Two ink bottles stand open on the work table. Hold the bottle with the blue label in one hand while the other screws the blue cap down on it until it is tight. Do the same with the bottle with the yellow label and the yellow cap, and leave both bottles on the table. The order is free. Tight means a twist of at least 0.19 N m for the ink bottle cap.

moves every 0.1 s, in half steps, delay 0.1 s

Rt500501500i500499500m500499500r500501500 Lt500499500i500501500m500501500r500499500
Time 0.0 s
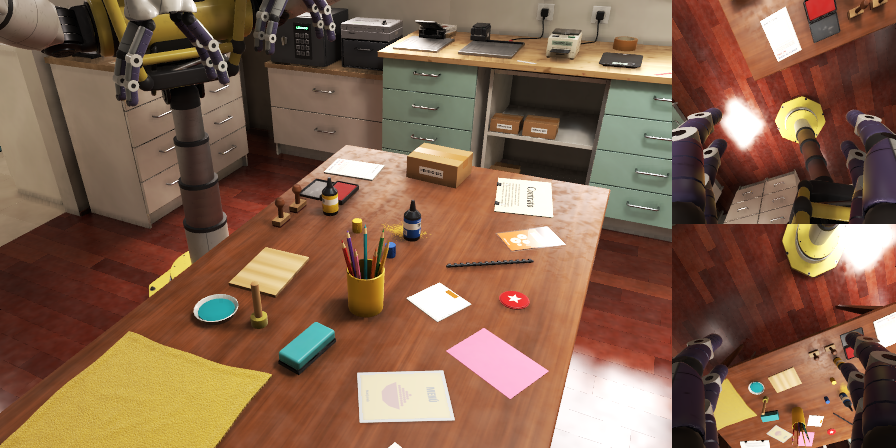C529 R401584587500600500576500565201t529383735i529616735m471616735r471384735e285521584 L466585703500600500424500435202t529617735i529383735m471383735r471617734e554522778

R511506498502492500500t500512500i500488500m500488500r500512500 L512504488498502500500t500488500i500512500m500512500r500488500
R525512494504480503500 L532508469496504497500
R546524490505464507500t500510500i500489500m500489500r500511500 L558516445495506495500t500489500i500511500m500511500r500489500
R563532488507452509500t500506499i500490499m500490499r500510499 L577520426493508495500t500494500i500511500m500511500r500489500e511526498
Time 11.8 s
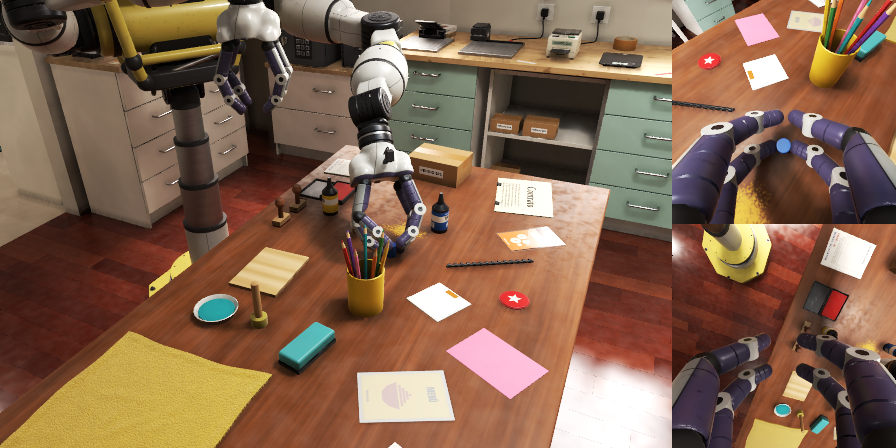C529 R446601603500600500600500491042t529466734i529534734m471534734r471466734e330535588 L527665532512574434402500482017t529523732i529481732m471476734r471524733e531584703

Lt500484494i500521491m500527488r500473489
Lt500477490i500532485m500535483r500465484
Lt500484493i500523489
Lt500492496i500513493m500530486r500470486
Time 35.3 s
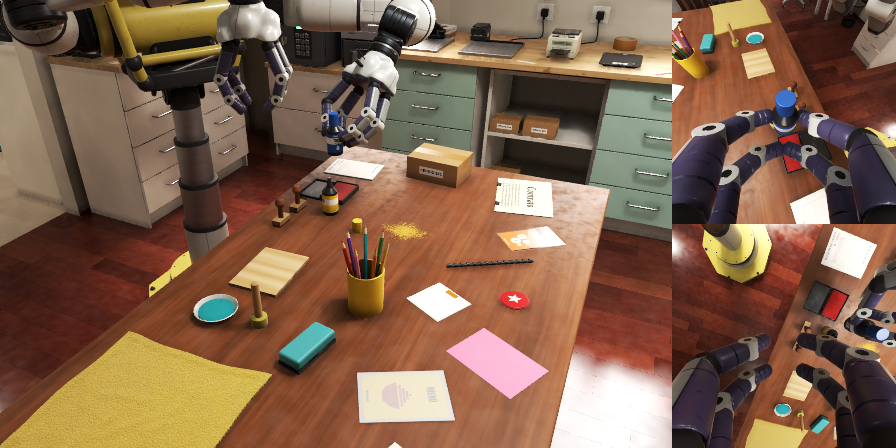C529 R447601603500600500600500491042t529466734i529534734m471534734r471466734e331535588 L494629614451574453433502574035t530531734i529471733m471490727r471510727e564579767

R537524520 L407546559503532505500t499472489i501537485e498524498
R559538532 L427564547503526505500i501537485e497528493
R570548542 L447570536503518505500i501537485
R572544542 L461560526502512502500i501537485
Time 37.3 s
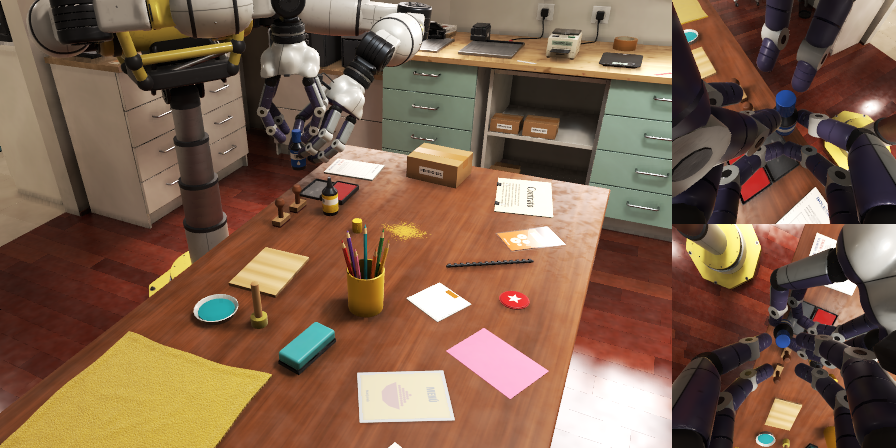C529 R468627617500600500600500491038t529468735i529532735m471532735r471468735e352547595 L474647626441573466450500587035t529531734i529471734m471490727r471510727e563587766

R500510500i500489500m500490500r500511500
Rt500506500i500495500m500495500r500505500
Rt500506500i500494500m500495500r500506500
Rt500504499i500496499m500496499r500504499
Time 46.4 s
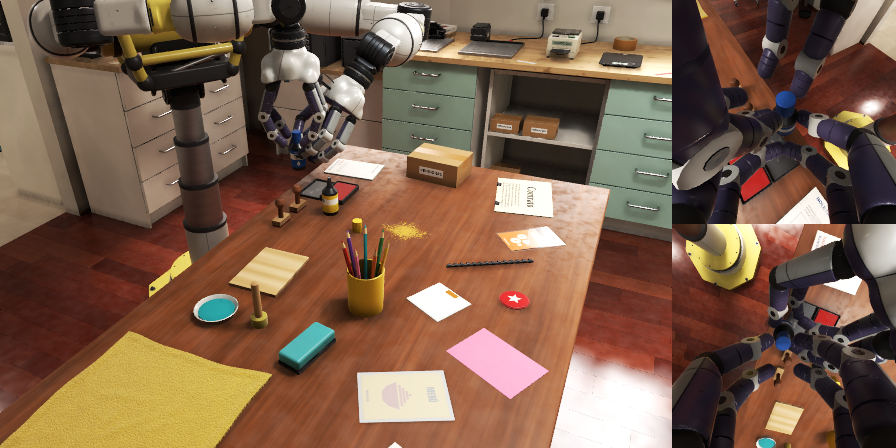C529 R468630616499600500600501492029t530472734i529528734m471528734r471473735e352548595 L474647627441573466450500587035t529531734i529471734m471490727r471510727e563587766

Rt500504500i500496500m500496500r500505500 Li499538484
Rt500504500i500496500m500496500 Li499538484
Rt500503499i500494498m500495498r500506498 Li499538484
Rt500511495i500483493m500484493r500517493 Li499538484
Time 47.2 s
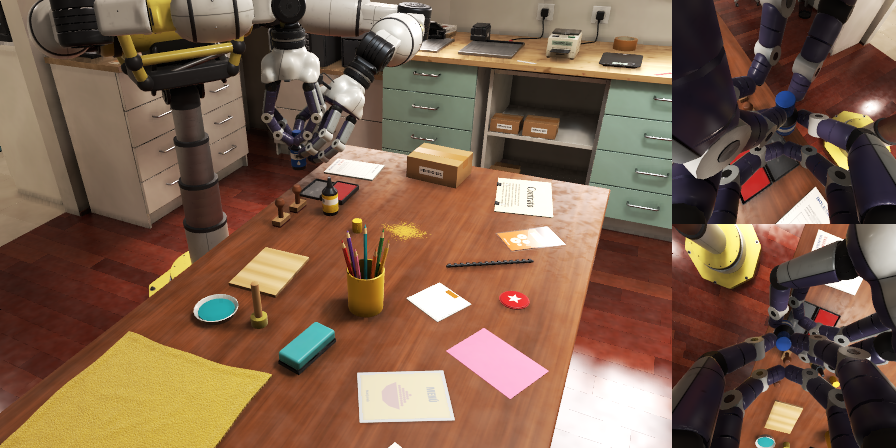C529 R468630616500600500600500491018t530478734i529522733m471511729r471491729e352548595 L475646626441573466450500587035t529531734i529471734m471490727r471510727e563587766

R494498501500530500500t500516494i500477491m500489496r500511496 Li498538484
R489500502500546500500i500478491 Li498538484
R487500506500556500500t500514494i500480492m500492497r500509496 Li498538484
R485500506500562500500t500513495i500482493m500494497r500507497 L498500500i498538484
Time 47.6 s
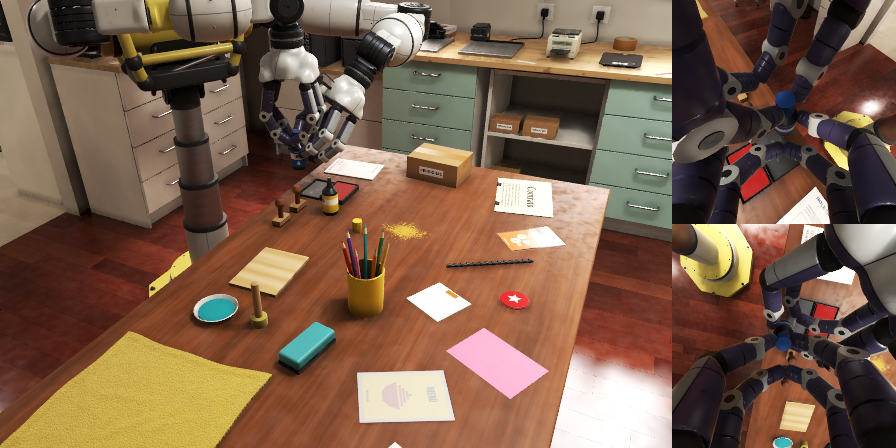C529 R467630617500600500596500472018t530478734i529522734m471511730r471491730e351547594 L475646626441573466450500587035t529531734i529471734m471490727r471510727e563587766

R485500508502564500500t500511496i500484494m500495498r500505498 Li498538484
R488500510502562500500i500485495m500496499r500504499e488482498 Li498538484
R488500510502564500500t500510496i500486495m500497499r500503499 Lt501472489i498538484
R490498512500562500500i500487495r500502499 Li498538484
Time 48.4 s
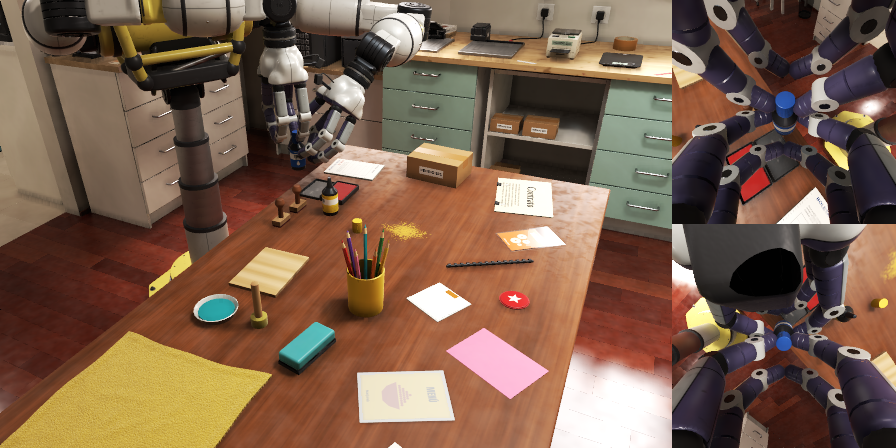C529 R462630621500600500529500404019t530478734i529523734m471512730r471489730e347540594 L474647626441573466450500587035t530531734i529471734m471490727r471510727e563587766

R497500518500562500500e501482506 Li498538484
R499500516500562500500t500509497i500486495m500497499r500503499e503478509 Li498538484
R503500517500560500500e503482509 Li498538484
R504500513502550500500e503488507 Li498538484
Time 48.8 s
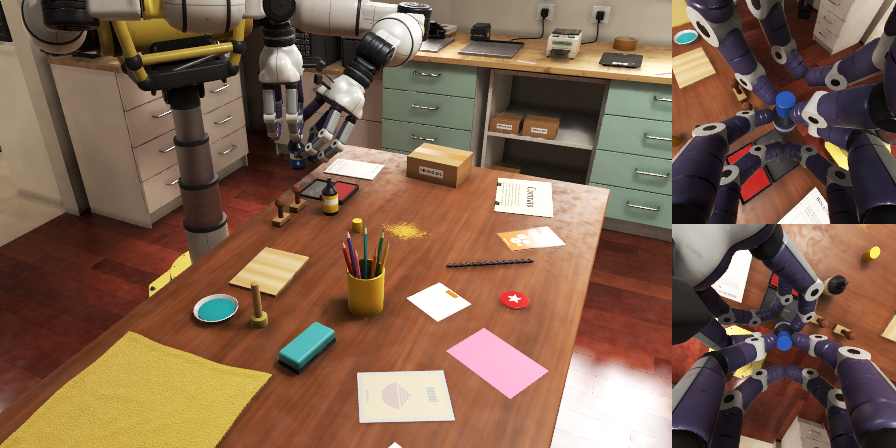C529 R462630625500600499483499401019t529478734i529523734m471512730r471489730e348536596 L474647627441573466450500587035t530531734i529471734m471490727r471510727e563587766

R502500511502536500500t500506498i500489497m500498500r500502500e503488507 Li499538484
R501500506500520500500t500502499i500496499m500499500r500501500e499490504 Li499538484
Rt500499500i500501500m500501500r500499500 Li499538484
Rt500497500i500503500m500503500r500497500 Li499538484
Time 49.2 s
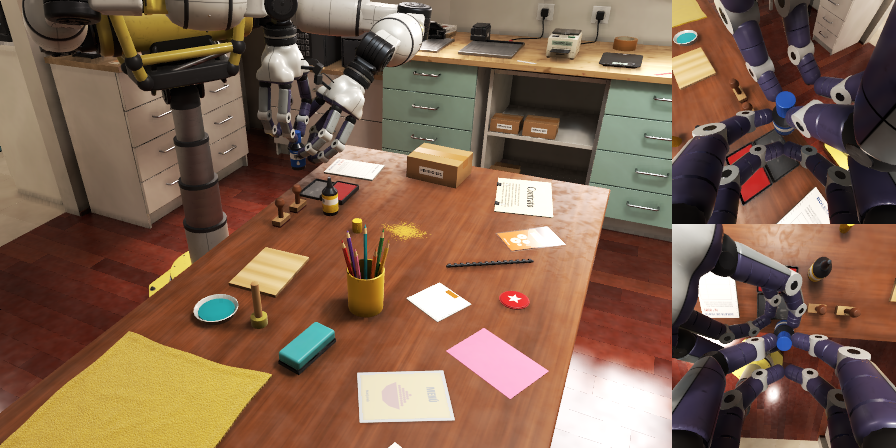C529 R462630626500600499461499408021t529478734i529524735m471513731r471489731e349534597 L474647627441573466450500587035t530531734i529471734m471490727r471510727e563587766

Rt500495500i500505500m500505500r500495500 Li499538484
Rt501492500i500507499m500512502r500486502
Rt501495501i500506500m500513503r500485503
Rt500497500i500502500m500511503r500487503
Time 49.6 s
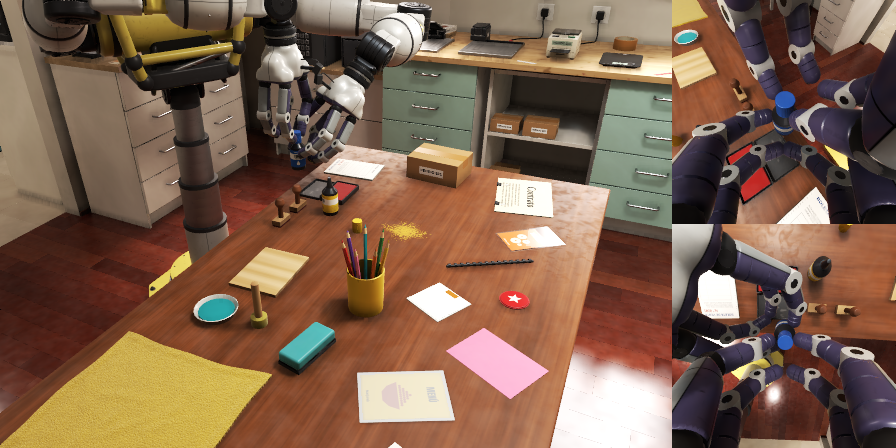C529 R462630626500600499461499408031t529472734i529529735m471518731r471484731e349535597 L474647626441573466450500587035t530531734i529471734m471490727r471510727e563587766

Rm500507502r500492502
Rm500504501
hold
hold
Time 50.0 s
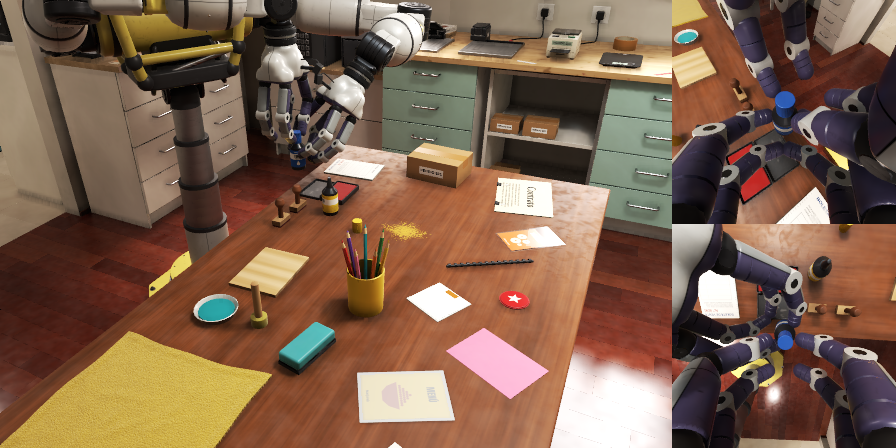C529 R462630626500600500461500408036t529469734i529531734m471529734r471470734e349535597 L474647626441573466450500587035t530531734i529471734m471490727r471510727e563587766

R497500495500482500500
R496498489500460500500
R495500483502438500500
R495500479502424500500
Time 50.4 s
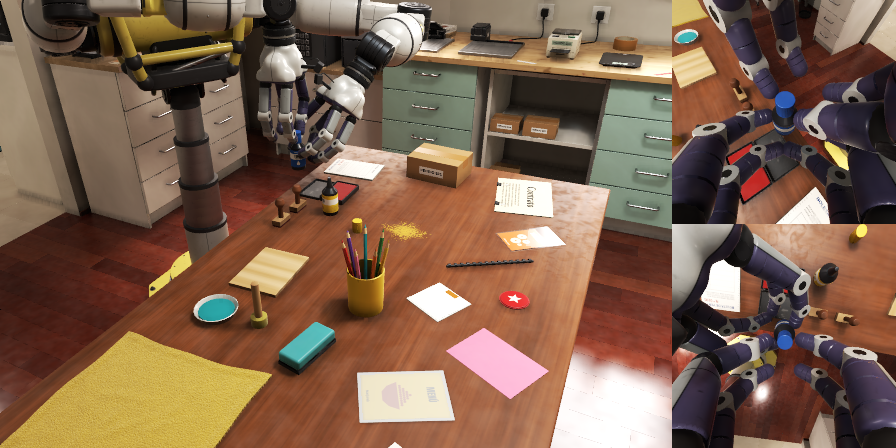C529 R461630625500600500479500402036t529469734i529531734m471530734r471470734e348536596 L474647626441573466450500587035t530531734i529471734m471490727r471510727e563587766

R498502477500416500500
R504500476498416500500
R508502479500418500500e503518496
R511500482500418500500
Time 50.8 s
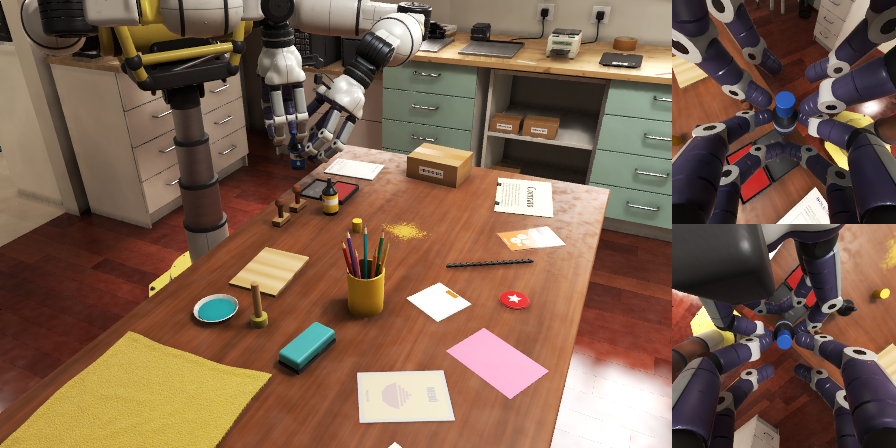C529 R462630620500600501546500411036t529469734i529531734m471530734r471470734e347542593 L474647626441573466450500587035t530531734i529471734m471490727r471510727e563587766

R513502484498416500500
R514502486498418500500
R518500489498416500500
R520500489498418500500
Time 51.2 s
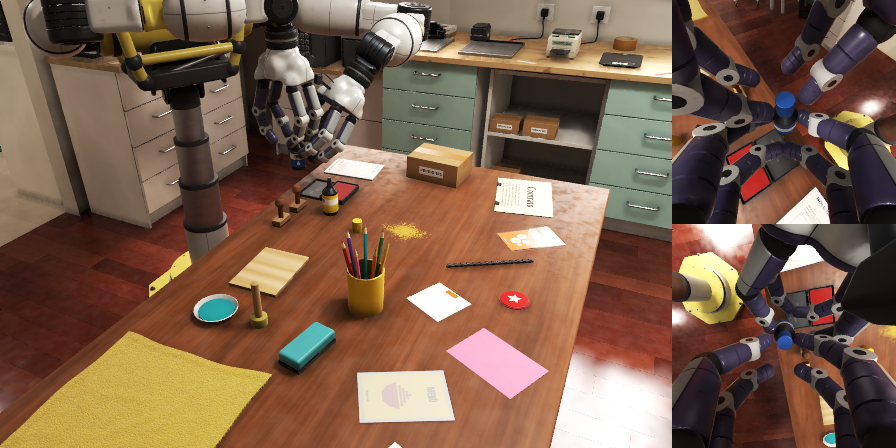C529 R465630617500600501589500455036t529469734i529531734m471530734r471470734e349547593 L474647626441573466450500587035t530531734i529471734m471490727r471510727e563587766

R515502494498434500500
R512500498498450500500t500505500i500494500m500495500r500505500e509502506
R508500499498472500500t500511500i500488500m500489500r500511500e505496505
Rt500511500i500488500m500489500r500511500
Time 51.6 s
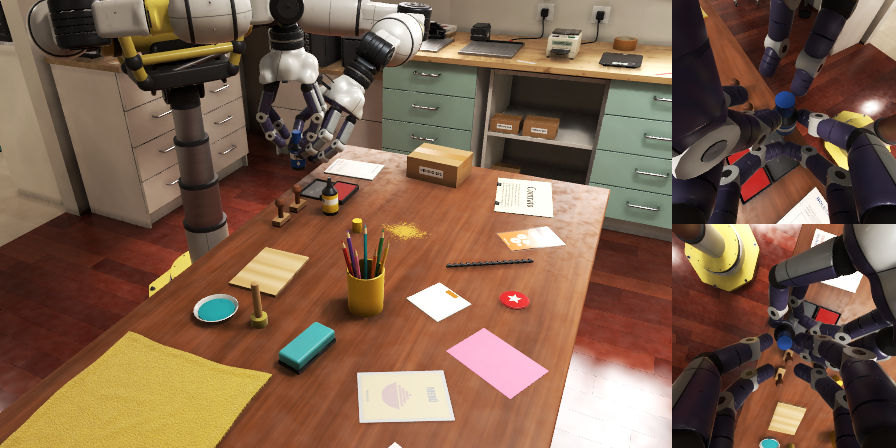C529 R467630616500600501600500492026t529474734i529526735m471526734r471474734e352549594 L474647626441573466450500587035t530531734i529471734m471490727r471510727e563587766

R500500500t500510500i500489500m500489500r500511500
Rt500504498i500491496m500494497r500506497
Rt500513492i500476488m500482490r500518490
Rt500523488i500463480m500472484r500528484
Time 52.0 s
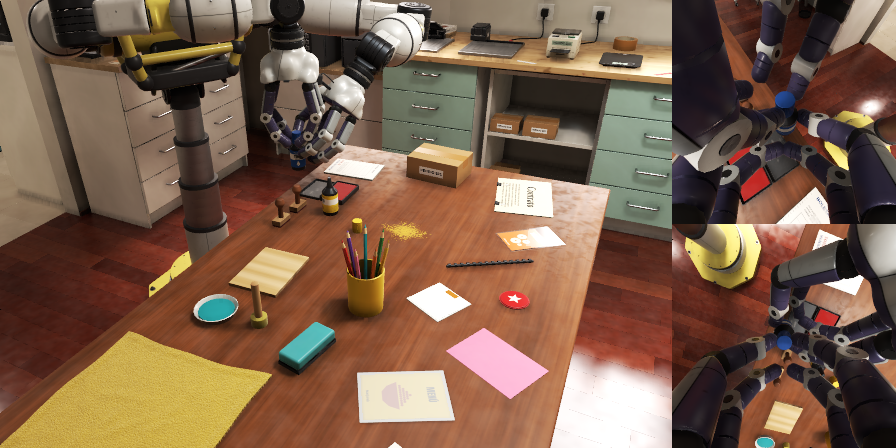C529 R467630616500600500600500492020t529477734i529523735m471513731r471487731e352548595 L474647626441573466450500587035t530531734i529471734m471490727r471510727e563587766

Rt500524488
Rt500526489i500463483m500476489r500524489
Rr500523489
hold
Ri500463482
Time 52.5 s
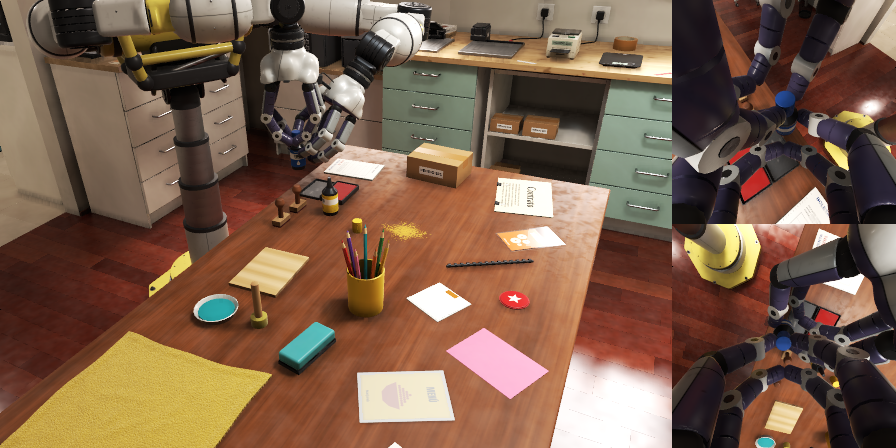C529 R468630616500600500600500491018t529478734i529522734m471509729r471490729e352548595 L474646626441573466450500587035t530531734i529471734m471490727r471510727e563587766

R500498500500502500500
R498500500500510500500
R494500501500520500500
R489498502500532500500
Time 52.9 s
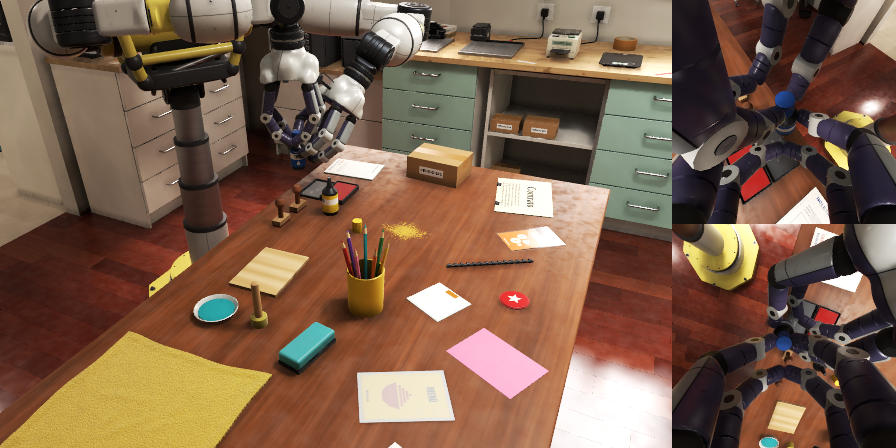C529 R467630616500600500599500484018t529478734i529522734m471509729r471490729e351548594 L474647626441573466450500587035t530531734i529471734m471490727r471510727e563587766

R489498502500542500500
R489498504500546500500
R489500504502548500500
R489500506502548500500 Lt499472489i501538484
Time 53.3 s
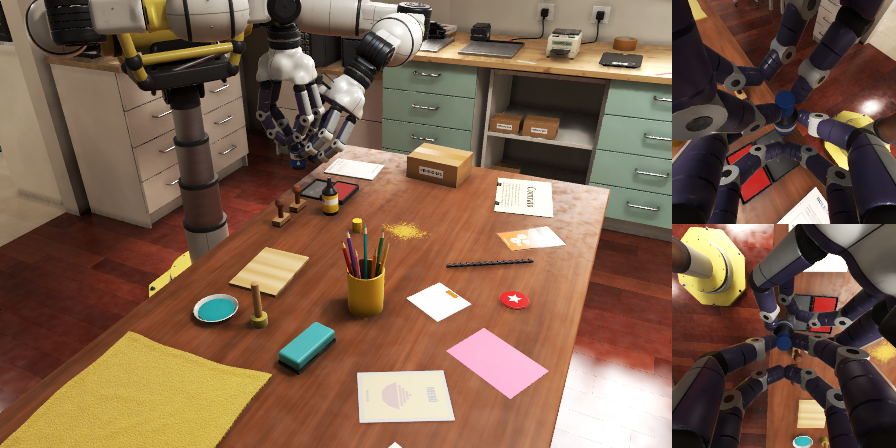C529 R465630617500600499589500454018t528478734i529522734m471509729r471490729e349546594 L474646626441573466450500587035t530531734i529470734m471490727r471510727e563587766

R489498506502544500500 Li501539483
R493498507500538500500 Lt500473490i501540482
R495498505500530500500 Li501540482
R498498502502518500500
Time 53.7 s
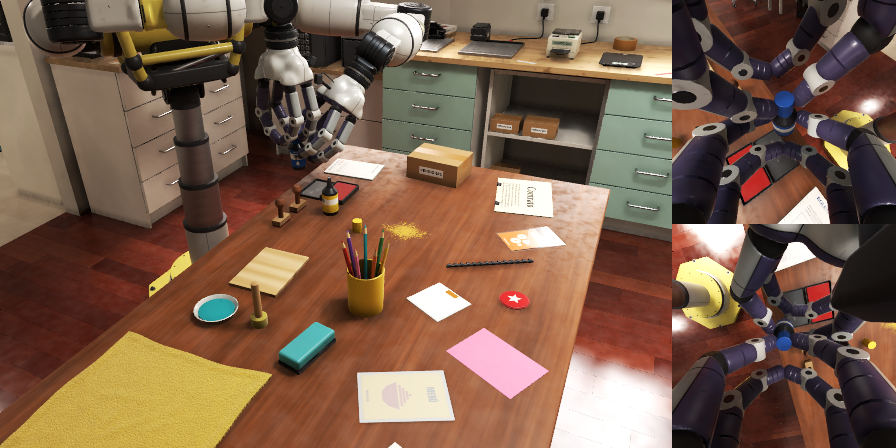C529 R463630618500600499575499433017t527478734i529522734m471509729r471490729e348545593 L474646626441573467451500587035t529530733i529470735m471490727r471510727e563587766

R498498500t501519492i499471488m500482492r500518492
Rt500506498i500490497m500494498r500506498
Rt500499500i500501500m500501500r500499500
Rt500497500i500503500m500503500r500497500
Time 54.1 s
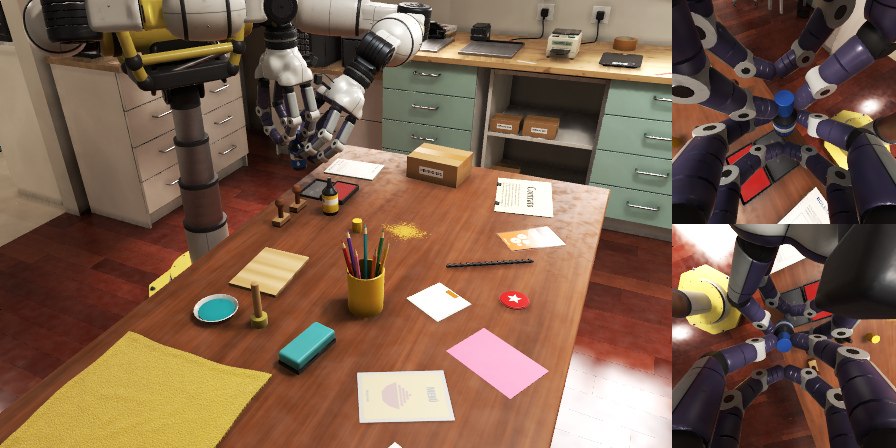C529 R463630618500600500571500430020t527478734i529523735m471510730r471489730e348545593 L474647626441573467451500587035t529530734i529470735m471490727r471510727e563587766

Rt500495500i500504500m500505500r500496500
Rt501491500i500507499m500513502r500487502
Rt501493500i500507499m500515503r500486503
Rt501497500i500504500m500513503r500487503
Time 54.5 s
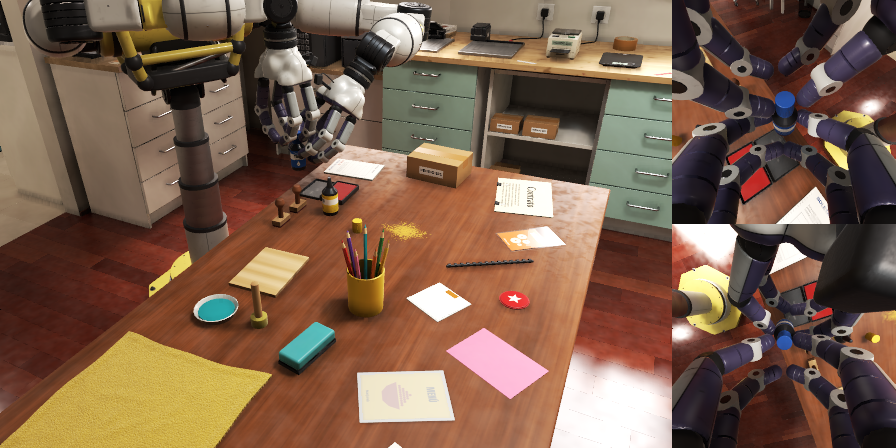C529 R463630618500600500571500429035t528469734i529530734m471522732r471478732e348545593 L474647626441573466450500587035t529531734i529470734m471490727r471510727e563587766

Rm500508503r500492503
Rm500505502r500495502
hold
Rt501500500
hold
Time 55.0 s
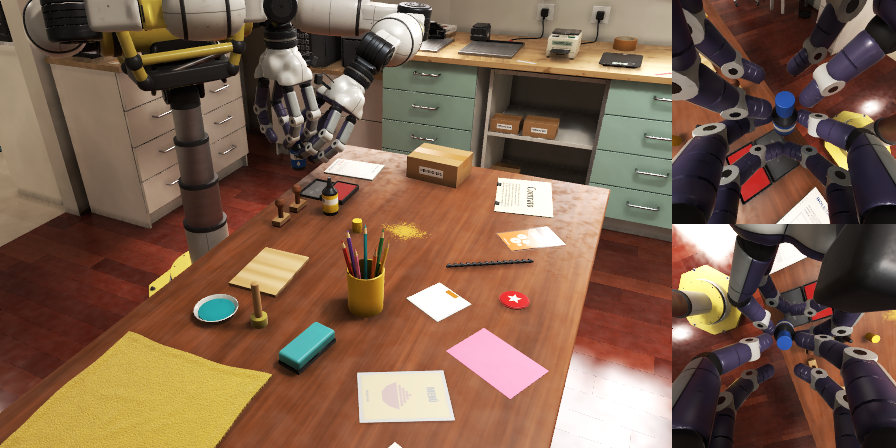C529 R463630618500600500571500429036t529469734i529531734m471530734r471470734e348545593 L474647626441573466450500587035t529531734i529470734m471490727r471510727e563587766

R500500498500496500500
R503500496500480500500e504496503
R507500493500460500500
R516500490500436500500
R520500489500420500500
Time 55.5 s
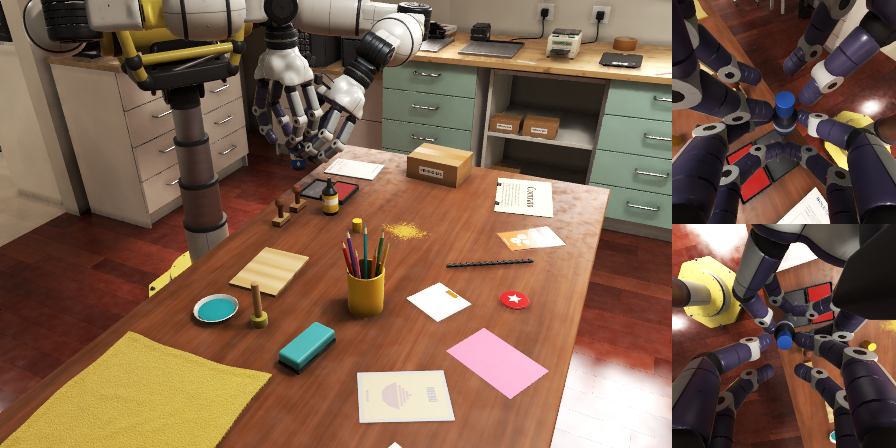C529 R464630617500600500583500445036t530469734i529531734m471530734r471470734e349546593 L474647626441573466450500587035t529531734i529470734m471490727r471510727e563587766

R517502493498426500500
R512502498498446500500t500505500i500494500m500494500r500506500
R508500501498472500500t500511500i500488500m500488500r500512500
R504500499498490500500t500511500i500488500m500488500r500512500
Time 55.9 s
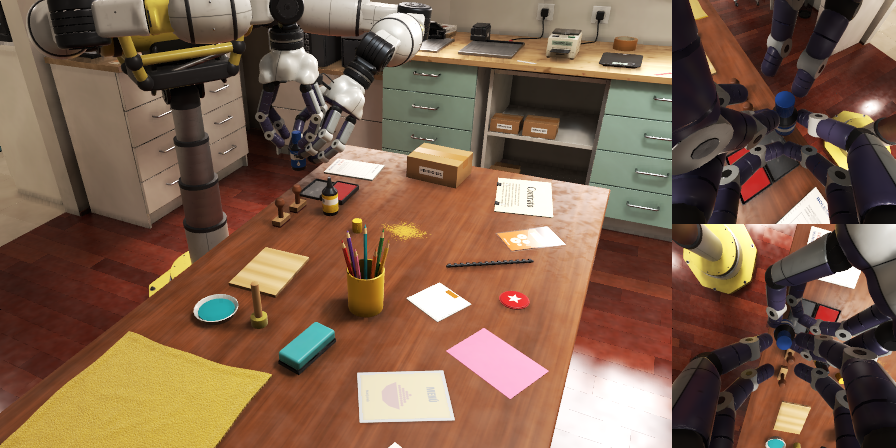C529 R467630616500600501599501487034t530470734i529530734m471530735r471470734e351549594 L474647626441573466450500587035t529531734i529470734m471490727r471510727e563587766

Rt500510500i500489500m500490500r500510500
Rt500506496i500488494m500490495r500510495
Rt500516492i500474487m500479489r500521489
Rt500524487i500463480m500471483r500529483
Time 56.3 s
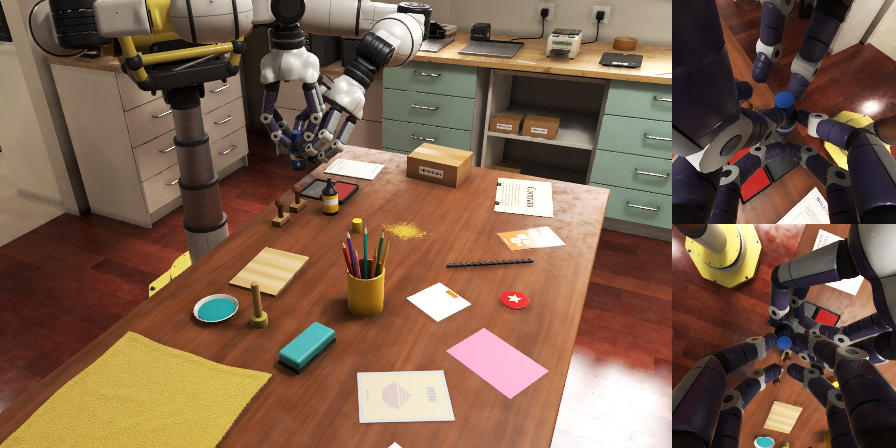C529 R468630616500600500600500492020t530477735i529523735m471514732r471487732e352549595 L474647626441573466450500587035t529531734i529470734m471490727r471510727e563587766

Ri500466483m500476487r500523487
Rt500527489i500464483m500475488r500525488
Rt500526489
R500498500500502500500
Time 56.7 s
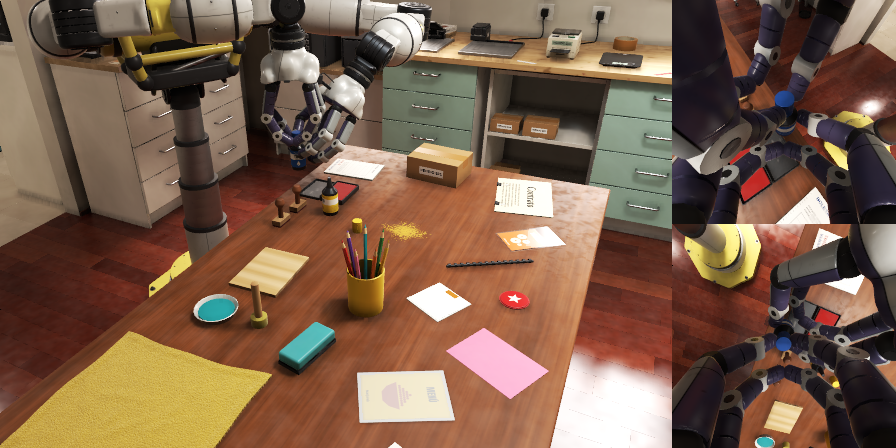C529 R468630616500600500600500492018t530478734i529521734m471510729r471490729e352549595 L474646626441573466450500586035t530530734i529470734m471490727r471510727e563587766

R496498499500512500500
R494498501500522500500
R492500501500534498500
R489500502500542500500
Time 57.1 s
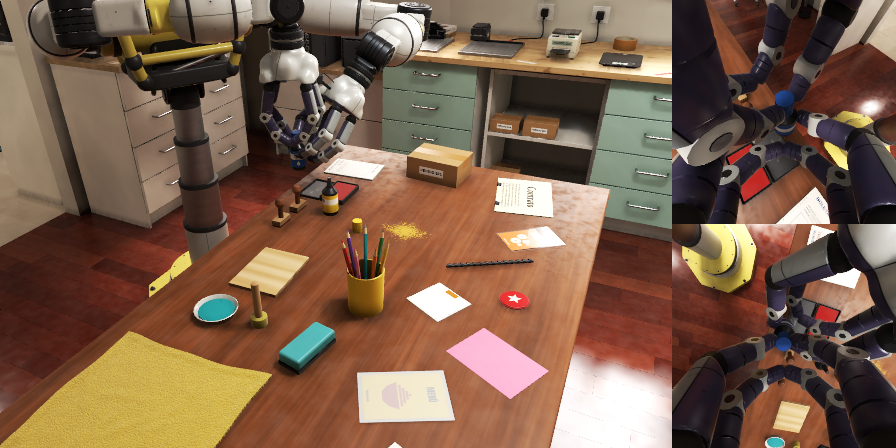C529 R467630616500600500597500478018t529478734i529521734m471510730r471491730e351548594 L474646626441573466450500587035t529530734i529470735m471490727r471510727e563587766

R487498504500548500500e488482498
R489498504502548500500
R491498505502542500500
R493498503502532500500
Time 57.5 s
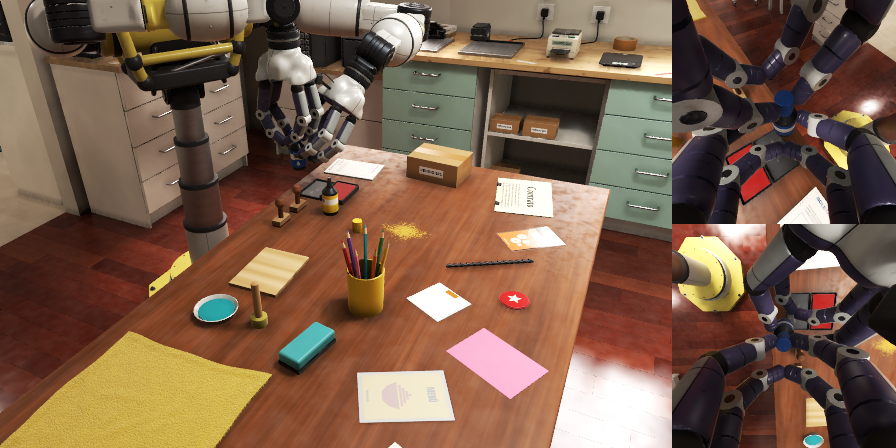C529 R465630617500600500587500450017t528478734i529521734m471510730r471491730e349546594 L474646626441573467451500587035t529530734i529470735m471490727r471510727e563587766

R496498499500518500500
hold
hold
hold
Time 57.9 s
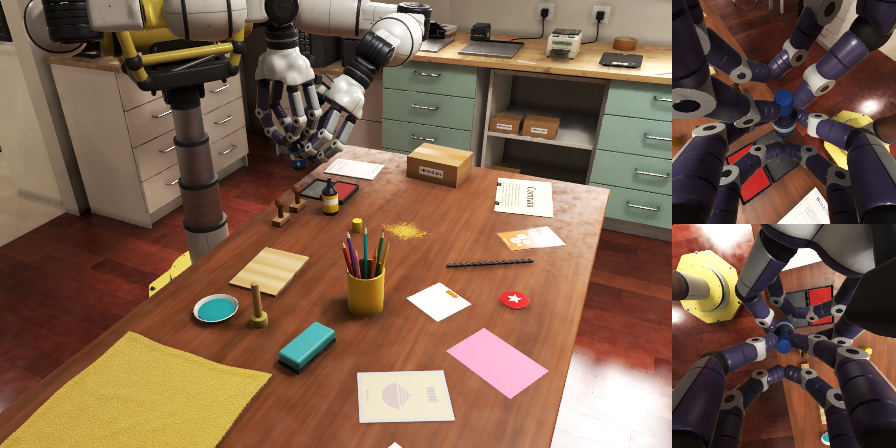C529 R464630618500600500581500442016t529479733i529521733m471510730r471491730e348545593 L474646626441574467450500587035t529530734i529470735m471490727r471510727e563587765

Rt500513495i500481493m500487494r500513494
Rt499500500i500499500m500499500r500501500
Rt500498500i500502500m500502500r500498500
Rt500496500i500504500m500504500r500496500
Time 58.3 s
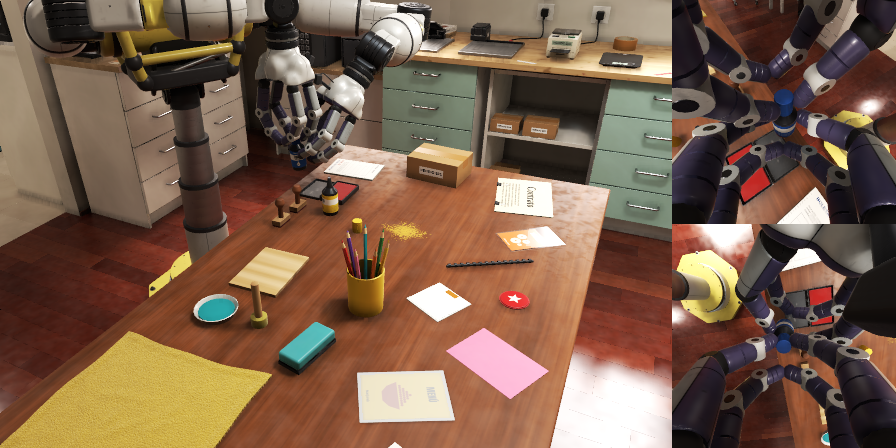C529 R464630617500600500581500442020t528477734i529523734m471511731r471489730e348545593 L474647626441574467450499587035t529530734i529470735m471490727r471510727e563587766

Rt501490499i500510499m500514501r500486501
Rt501487500i500513500m500517503r500482503
Rt501492500i500509500m500516503r500483503
Rt500498501i500503501m500510503r500489503
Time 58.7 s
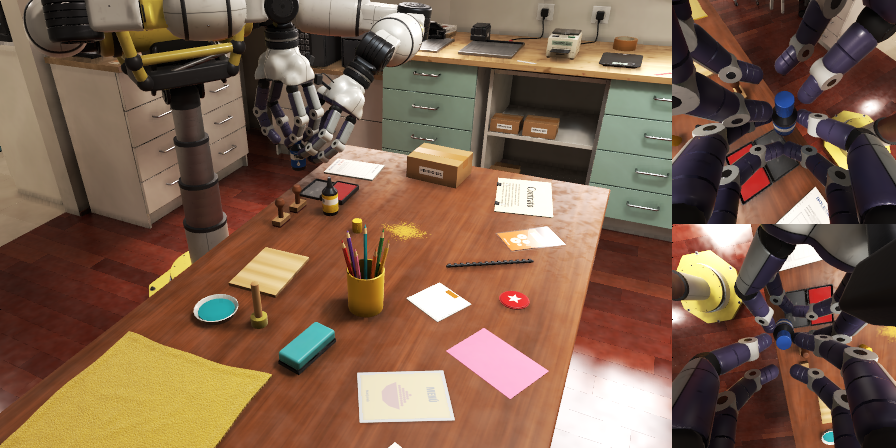C529 R464630617500600500581500441044t530465734i529534734m471527733r471472733e348545593 L474647626441573466450500587035t529530734i529470735m471490727r471510727e563587766

Rm500506502
Rr500497501
R498492500t500493500i500506500m500509500r500492500
R494474499t500493500i500507500r500492500
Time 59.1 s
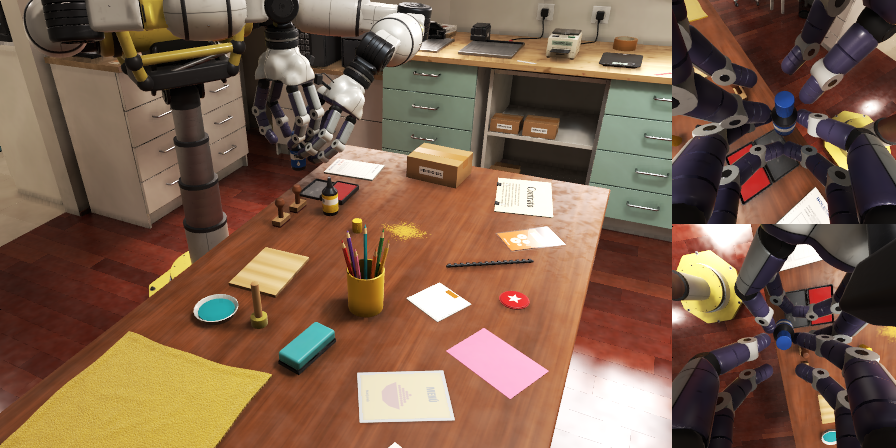C529 R464630617500600500581500441042t529466735i529534735m471533735r471467734e348545593 L474647626441573466450500587035t529530734i529470735m471490727r471510727e563587766

R491452494m500507500
R488434490502502500500
R487432480507508497500 L514496500500498500500
R489444466514518490500 L538490500500494500500
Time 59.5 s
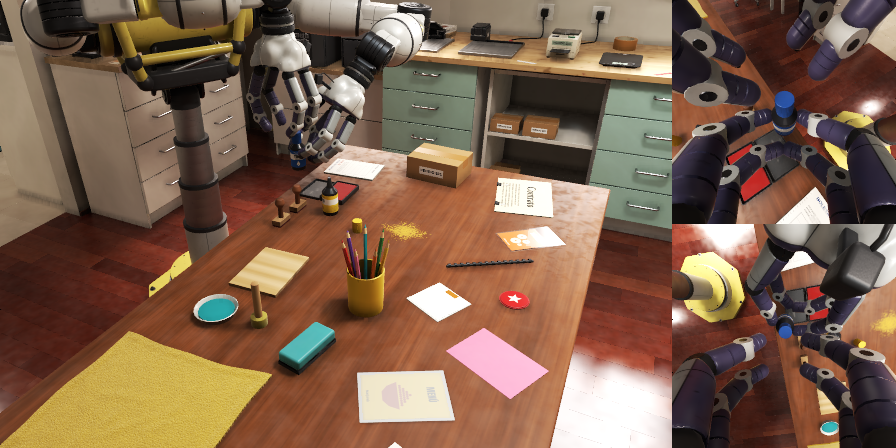C529 R462619616501600501580500441056t529459735i529541735m471540734r471460734e346541593 L474646626441573466450500587035t529530734i529470735m471490727r471510727e563587766

R494464452519526485500 L569482497500490500500
R496486451521528481500 L594474497500488500500
R500502451519530481500 L611474490500484502500e508486540
R504512454520530479500 L615480479500480500500e505486529
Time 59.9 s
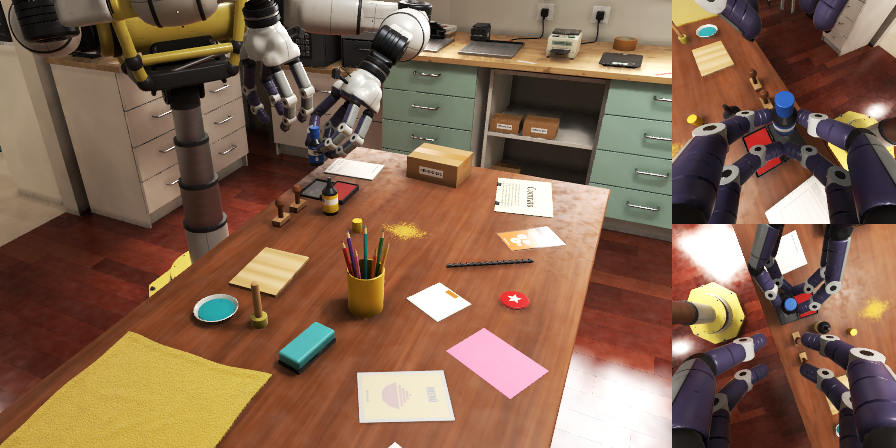C529 R462613607513599512568500427056t529459735i529541735m471540734r471460734e336542588 L490642626444573461443500582035t529530734i529470735m471490727r471510727e564586772

R509518461518530477500 L602492458500476500500e501490504
R512530464516532476500 L590506436500472500500e498494486
R517542468514532476500 L583516418500468498500
R525550474512532476500 L573520413500468498500
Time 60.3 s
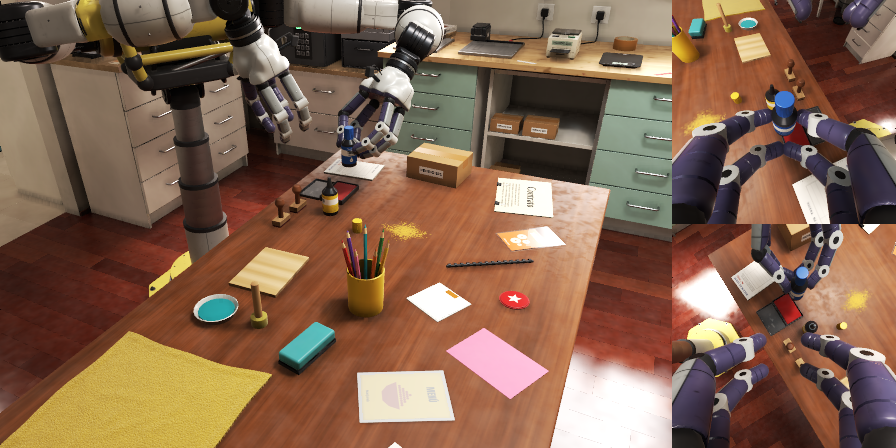C529 R465618599533593518548501412056t529459735i529541735m471541734r471460734e321553580 L514642614452573452428499570035t529530734i529470734m471490727r471510727e564584772

R528560478509532473500 L570522410498466498500
R530564481507534473500e446550483 L570522410499466496500e491494458
R531568485507534473500e450546486 L570522408497466495500
R533570483507534473500e460550487 L570520406497464495500
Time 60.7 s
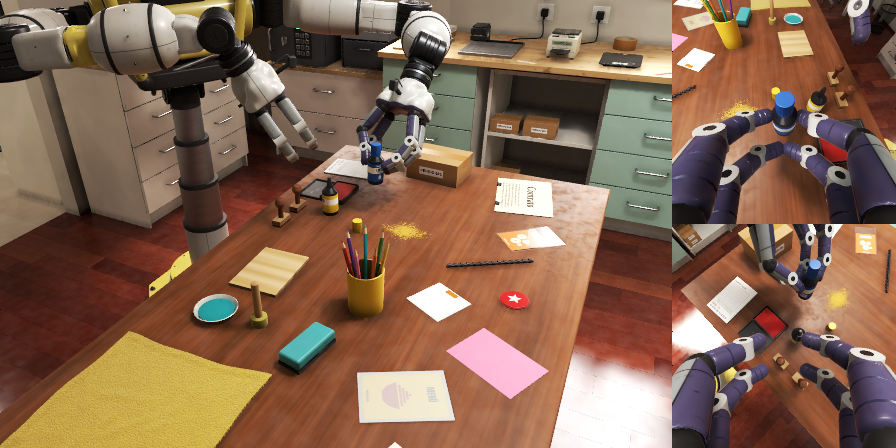C529 R473630594551585513525500403056t529459735i529541735m471541734r471459734e312563576 L529646595463573443415498552035t529530734i529470734m471490727r471510727e562584761

R531566487504530474500 L568522408499466496500e483498442
R528554490502526476500 L568518408497466495500e482498438
R519552495501522480500e481536495 L568530410499464496500
R517536493499518484500 L571528404497464495500
